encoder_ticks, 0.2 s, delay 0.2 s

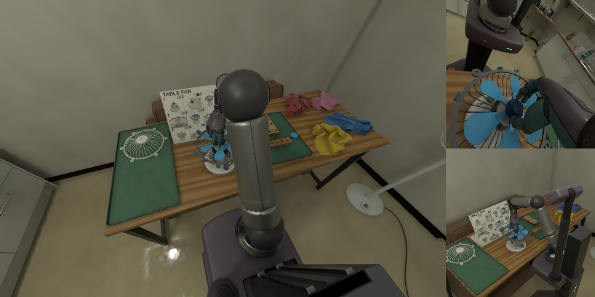R joints -6 32 -16 84 24 100 -157, 458 8 188, 0 0 -100, -80 60 0, 37, tips 15 21 125, 24 72 125, 6 73 125, -10 40 66, -21 39 60. Torso joints 628. Base. Camera 14 132 707, 59 -18 -79, -30 -95 0
1983,2412,1861,3001,2326,3183,259,37,15,21,125,24,72,125,6,73,125,-10,40,66,-21,39,60,628,0,0,2048

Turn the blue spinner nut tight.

1983,2416,1860,2999,2325,3181,259,26,15,27,125,24,67,125,6,68,125,-10,40,66,-21,39,60,628,0,0,2048
